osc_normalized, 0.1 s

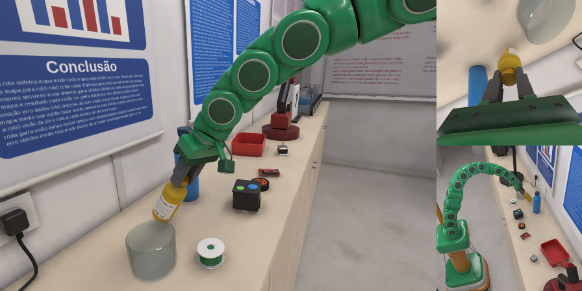R 767 213 153, 52 0 -85, 28 95 17, 29. Camera 464 627 404, 43 -85 -32, -90 -45 -1

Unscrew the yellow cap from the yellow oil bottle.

[0.132, 0.058, -0.015, 0.000, -0.074, 0.003, 0.99]
